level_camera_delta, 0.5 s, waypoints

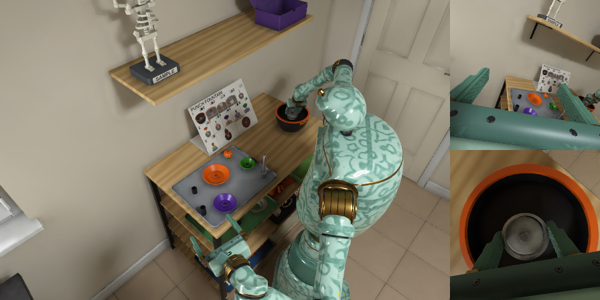R 364 1189 1542, -6 93 37, 99 1 14, 68. L -73 790 486, -49 7 87, 86 -16 49, 110. Base. Camera 1289, -3 70 72, 100 4 0

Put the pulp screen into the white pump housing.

R500512500500500500496 L500500500
